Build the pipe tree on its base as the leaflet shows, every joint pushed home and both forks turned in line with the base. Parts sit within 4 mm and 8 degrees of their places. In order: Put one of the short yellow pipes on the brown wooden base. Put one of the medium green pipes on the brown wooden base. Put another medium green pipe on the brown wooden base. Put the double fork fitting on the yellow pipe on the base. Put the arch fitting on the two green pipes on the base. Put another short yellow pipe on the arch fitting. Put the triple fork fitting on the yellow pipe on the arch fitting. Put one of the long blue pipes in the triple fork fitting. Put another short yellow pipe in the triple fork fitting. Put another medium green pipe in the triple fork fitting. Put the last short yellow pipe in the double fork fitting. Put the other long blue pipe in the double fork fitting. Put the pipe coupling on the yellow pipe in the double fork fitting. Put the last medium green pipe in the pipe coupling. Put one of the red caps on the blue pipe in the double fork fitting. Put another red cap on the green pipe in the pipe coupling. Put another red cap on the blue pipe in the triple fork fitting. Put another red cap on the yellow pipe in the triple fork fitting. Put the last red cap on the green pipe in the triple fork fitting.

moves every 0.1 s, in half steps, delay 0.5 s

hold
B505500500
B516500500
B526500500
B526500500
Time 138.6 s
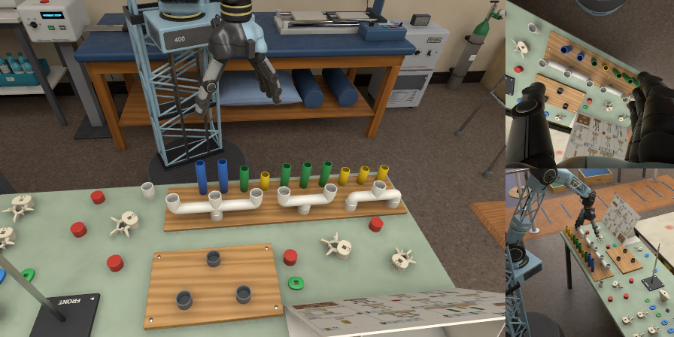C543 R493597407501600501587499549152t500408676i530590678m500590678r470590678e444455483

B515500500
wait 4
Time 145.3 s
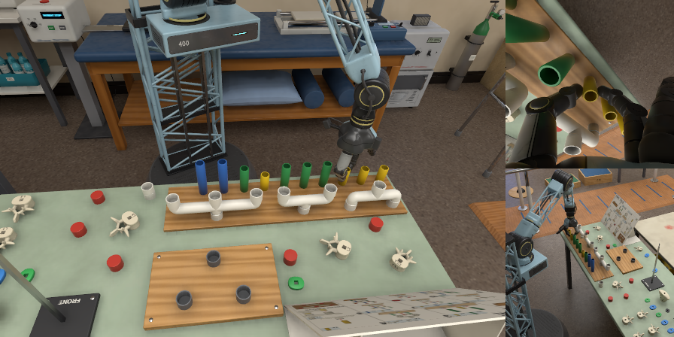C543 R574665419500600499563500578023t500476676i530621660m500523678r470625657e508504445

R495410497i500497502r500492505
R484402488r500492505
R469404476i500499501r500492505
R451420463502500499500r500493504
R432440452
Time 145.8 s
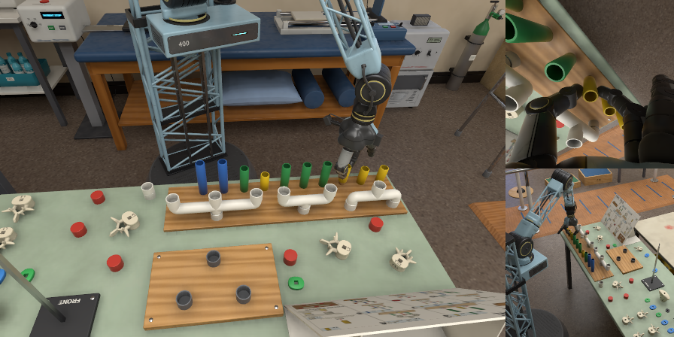C543 R574660418500600499563500578021t500477676i530611668m500522678r470613667e506500446

R421464443i500501499
R417484438503500501500
R415502437i500501499r500498501
R412512435502500499500i500497502
R413518437
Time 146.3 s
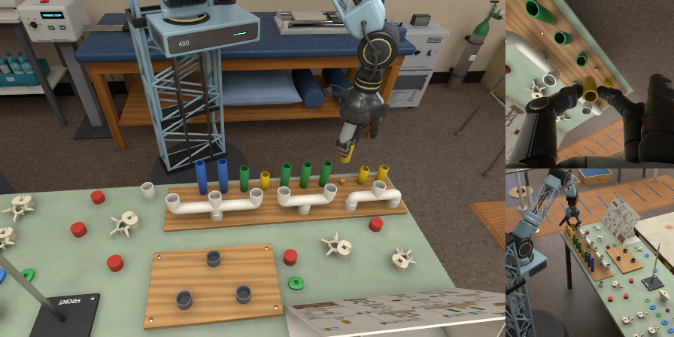C543 R567636414501600499563500578021t500477676i530607671m500522678r470601674e492485451

R415520437
R417520436
R415518437i500501499r500499500
R415518437
R415518437501500497500
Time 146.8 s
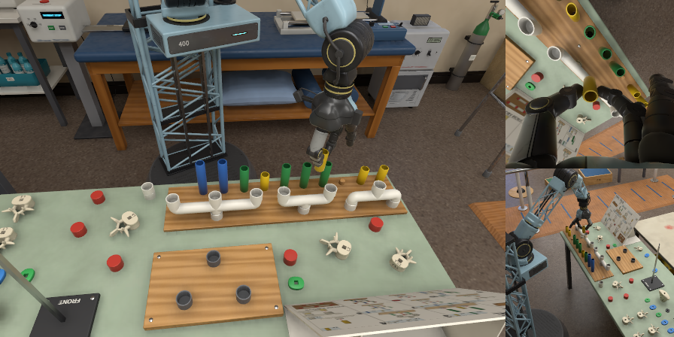C543 R545632397501600501562499578021t500477676i530607671m500522678r470598675e476483445

R415520437i500498501r500498501
R413520437
R416520439i500496502
R416520439
R416522439
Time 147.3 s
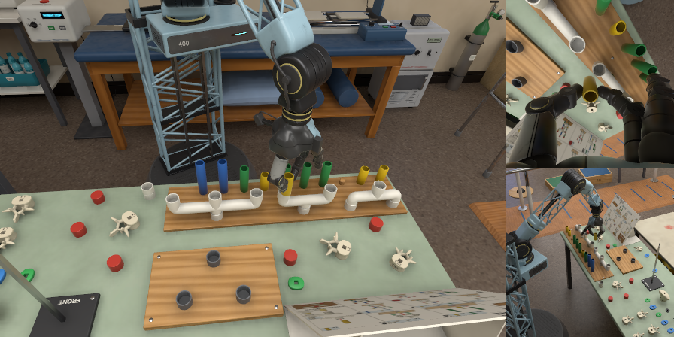C543 R522637379502600501562498578021t500477676i530604672m500522678r470596676e462487437

R417524438i500497501
R426526444
R435526453i500497501
R456528468i500496502
R478526482
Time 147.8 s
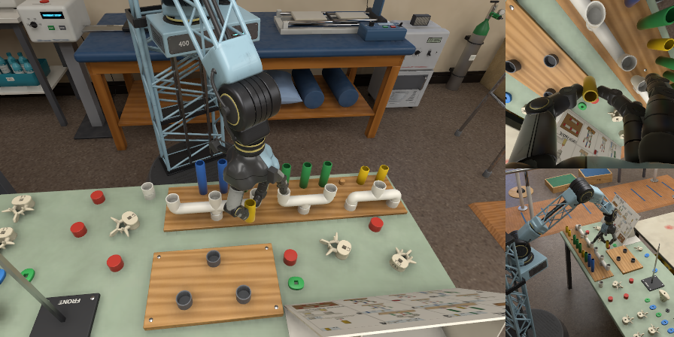C543 R499643362503600502562497578021t500477676i530601674m500522678r470595677e447495429

R491516492
hold
hold
hold
R502512499
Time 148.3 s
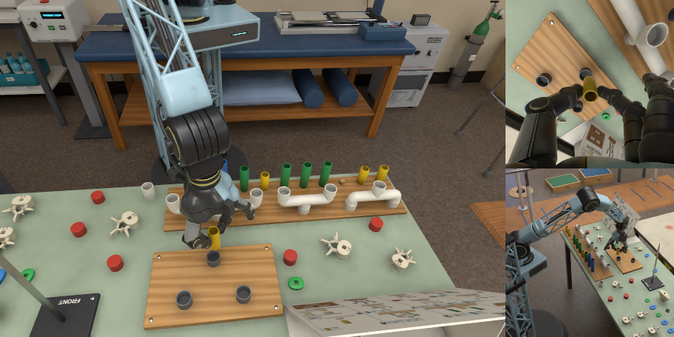C543 R480650348503600502562496578021t500477676i530597675m500522678r470594677e436504423

R504522499502500499500
R504524499
R501520497
R502518499
R502520499
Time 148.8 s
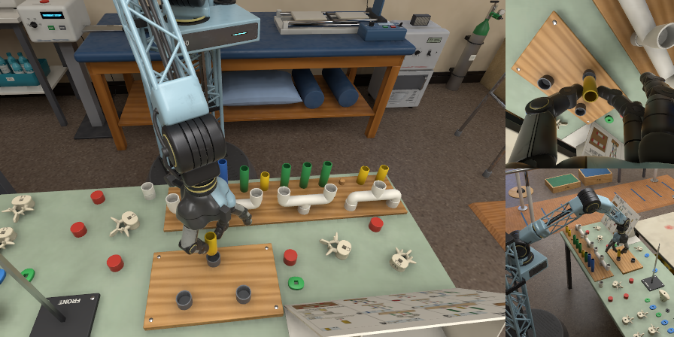C543 R479652347503600502562497578021t500477676i530595677m500522678r470594677e436506423

R500520500
R501518502
R501516502
R500516500
hold
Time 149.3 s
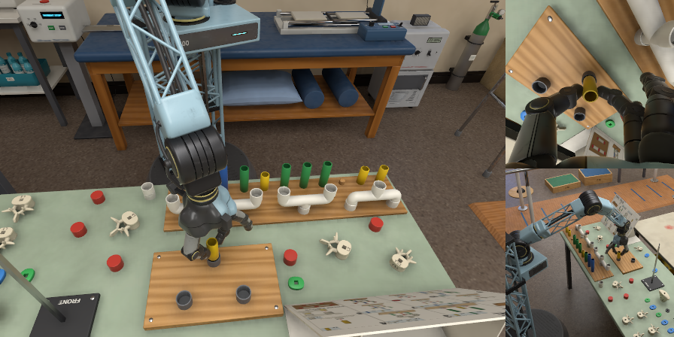C543 R480658347503600502562496578021t500477676i530595677m500522678r470594677e437510420

R501506502
hold
hold
R501504502t500508497m500488496
R501502502t500503499m500496499
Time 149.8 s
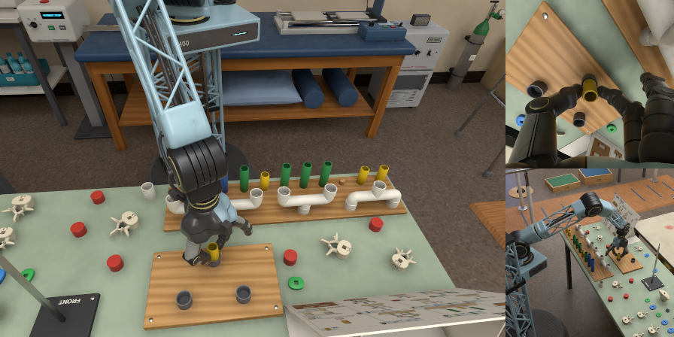C543 R480663347503600502562496578021t500477676i530595677m500522678r470594677e437513419

Rt500499500m500501500
hold
Rt500499500
R501498502t500499500m500501500
R501482502t500497500m500503500
R503462501t500492500i500510495m500507500r500510495
R509440510t500489500i500517491m500510500r500517491
R522428522t500490500i500522486m500509500r500519489
R542442546i500519487r500516490
R560464563r500512491
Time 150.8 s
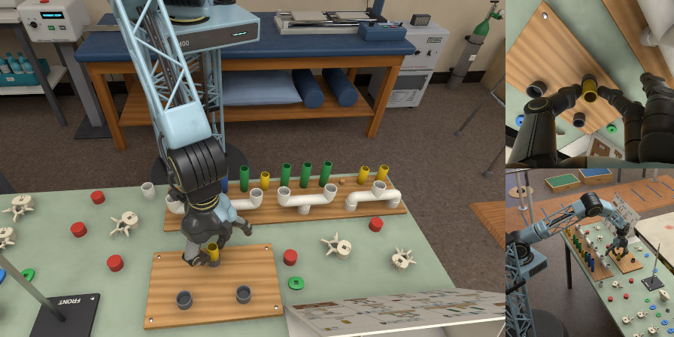C543 R480663347503600502562496578025t500475676i530595677m500524678r470594677e437513419

R569484573i500508493r500509493
R570492574500500500500
R570496576499500503500i500503497r500505496
R570498576i500505496r500503497
R572498576r500502498
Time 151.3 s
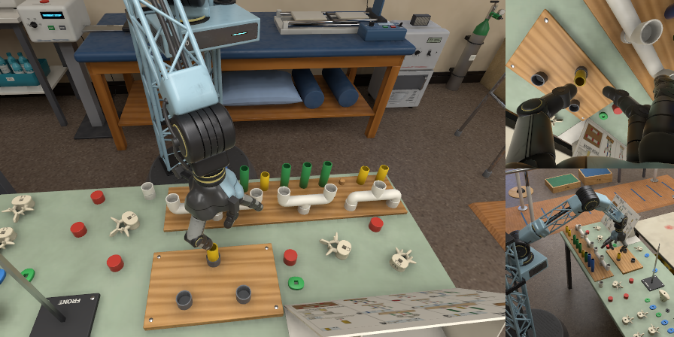C543 R485648352503600502562496578046t500464676i530616664m500534678r470614666e439501425

R572496574500500500500r500502498
R572496576i500501499r500504496
R570498576501500502500
R570498574
R570498574501500502500r500504496
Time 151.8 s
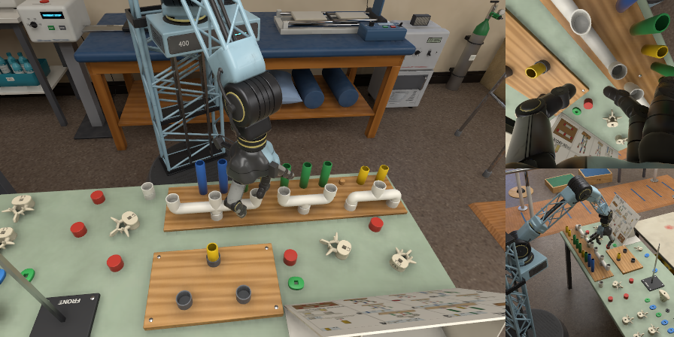C543 R504646373502600501562498578049t500463676i530621660m500535678r470623659e452491433

R570498576
R570500574
R563506568500500500500
R554512556
R535520537
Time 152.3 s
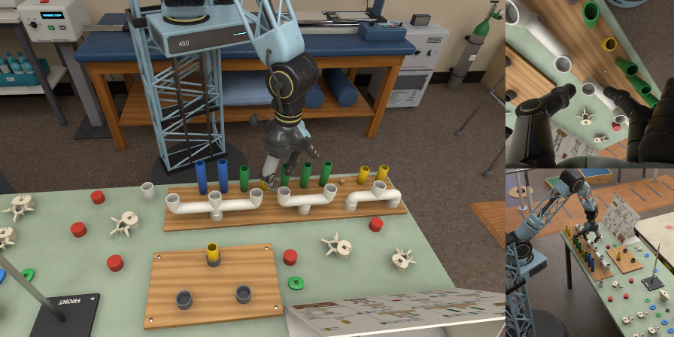C543 R523645394501600500563499578049t500463676i530625657m500535678r470622660e468485440

R519522519
R507516508
hold
hold
hold
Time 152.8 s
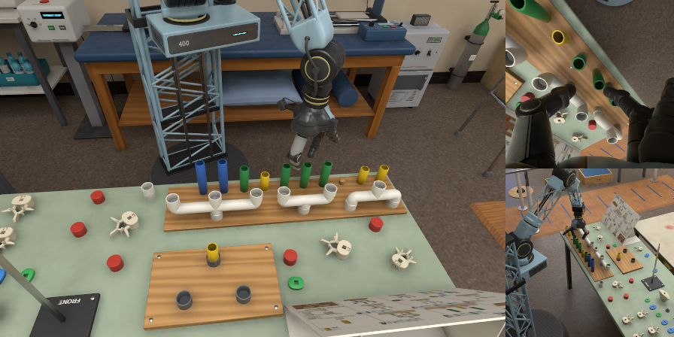C543 R540646413500600500563500578049t500463676i530624657m500535678r470622660e483483448

hold
R501508497t500502500m500499500r500503497
R501520497t500505500m500495500
R502528499
R500528500t500505500m500495500
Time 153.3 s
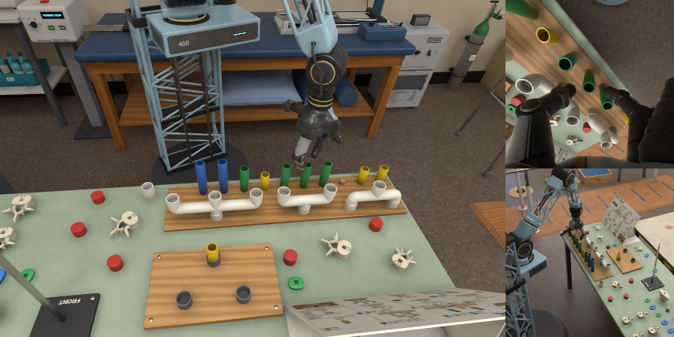C543 R543650415500600500563500578049t500463676i530624657m500535678r470622660e486485447

R498524501t500505500m500496500
R500516500t500505500m500496500
R501508502t500505500m500496500
Rt500505500m500496500
R500500500t500505500m500496500
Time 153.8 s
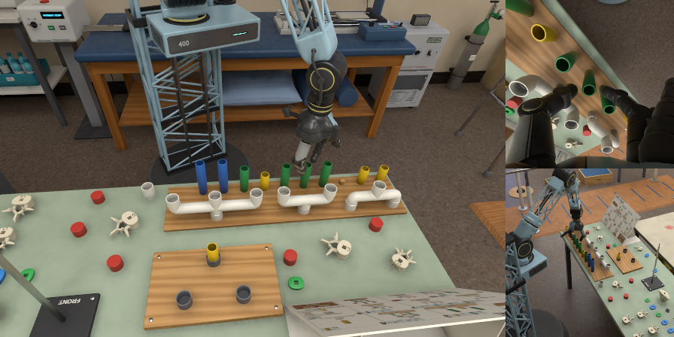C543 R543654415500600500563500578041t500467676i530624657m500531678r470621660e487487446

Rt500505500m500496500
Rt500505500m500496500
Rt500501500m500499500
Rt500503499i500498502m500494498r500502498
Rt500507497i500494505m500487495r500499501
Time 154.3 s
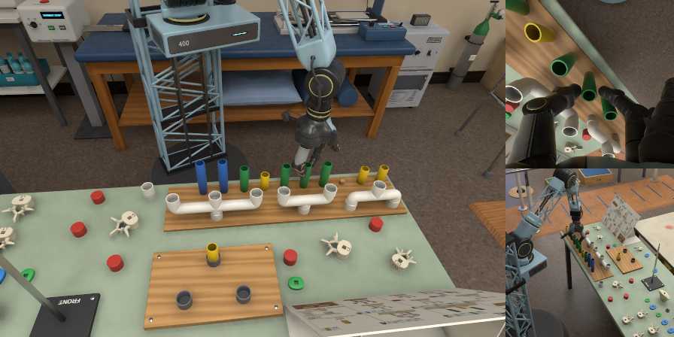C543 R543657415500600500563500578028t500474676i530624657m500525678r470621660e489490445

R500496500t500510496i500493506m500484494r500495504
R500478500i500492506r500493506
R498456501t500510497i500492506m500484495r500492506
R497430497500502500500i500492506r500493505
R493414492500504500500i500492505r500495503
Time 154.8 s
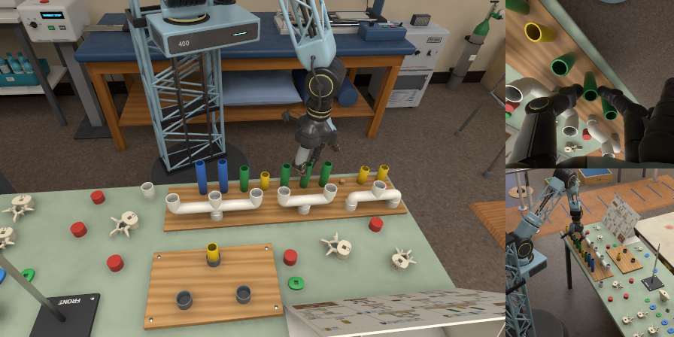C543 R543657415500600500563500578023t500477676i530624658m500523678r470620661e489490445

R480410475500510500500i500492505
R463416457502514499500i500492505r500501499
R449436439502518499500i500492505
R439458425500520500500i500492504
R433480421500520500500
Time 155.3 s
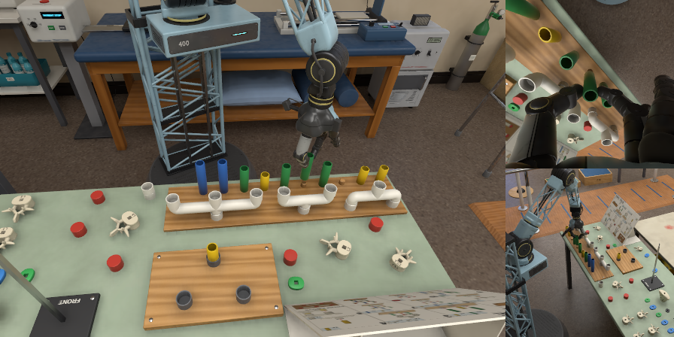C543 R543646414500600500564500577021t500477675i530612667m500522677r470608670e485484448

R430492417502520499500
R430500417502522499500i500496501
R432506417500524500500
R432508419498524501500
R430508419497524499500
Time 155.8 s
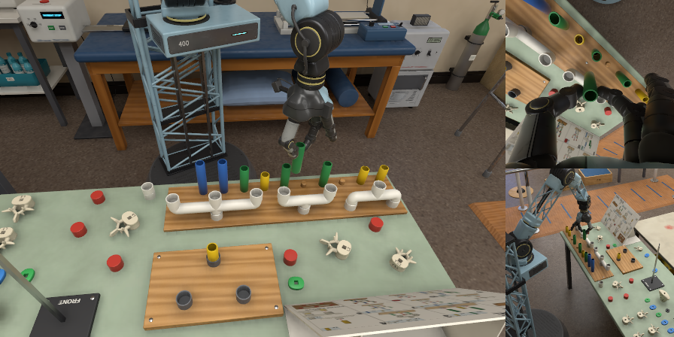C543 R531628400501600500574500567021t500477676i530599674m500522678r470603673e471474452

R430508419499524498500
R430508419500524500500
R432508419500524500500
R432508419499522498500
R430508419497522499500
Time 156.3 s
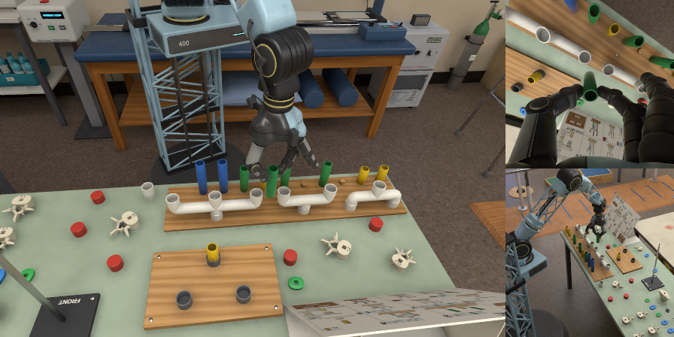C543 R512629377501600500587499550021t500477676i530594676m500522678r470603673e461479444

R430508419498520501500
R432508419498518501500
R432512419500518500500
R432518419500516500500
R435524422498512501500
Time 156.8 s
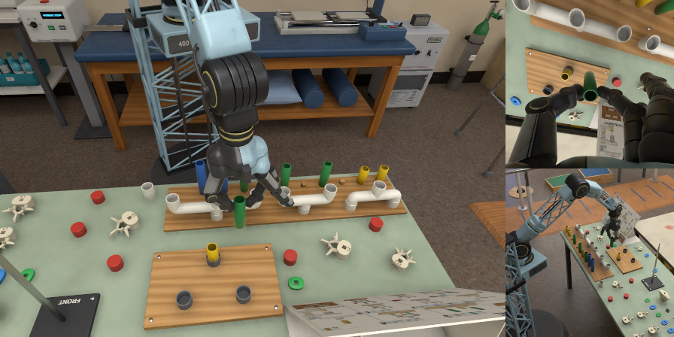C543 R493631355503600501596497529021t500477676i530594676m500522678r470603673e452487435

R443532432
R451538446498502501500
R472540465
R489534485
R497518497
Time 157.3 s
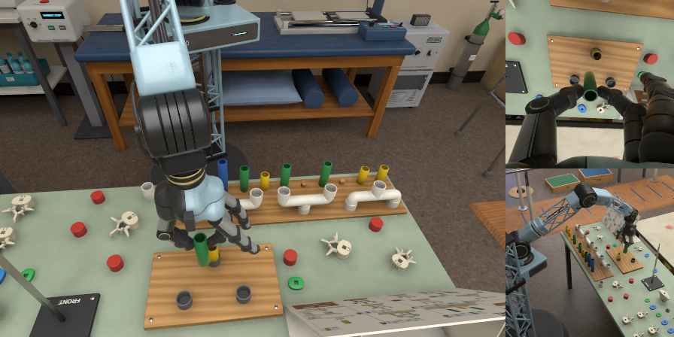C543 R475635332503600501599497513021t500477676i530594676m500522678r470603673e445500426

hold
hold
hold
hold
hold
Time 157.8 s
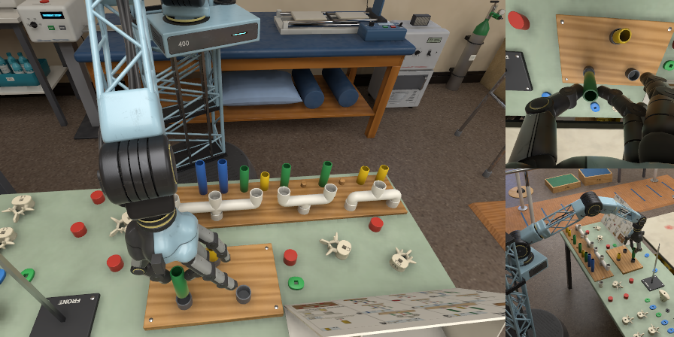C543 R466645322503600500599497511021t500477676i530594676m500522678r470603673e441514418

R501510497
R501522497
R501526497
R502520499
R501518502
R500518500
